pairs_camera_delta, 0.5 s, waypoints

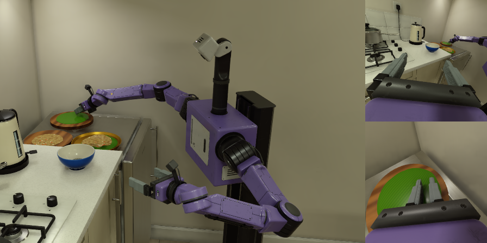R -577 -61 2443, -73 33 59, 51 -31 80, 19. L -116 175 1368, -72 -22 65, 69 -20 70, 94. Base. Camera 928, 3 -93 -38

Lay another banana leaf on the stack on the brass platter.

R: position x=+0 y=+8 z=+1 grip=-1 | L: position x=+0 y=+0 z=+0 | base forward=+0 left=+0 turn_left=+0.0
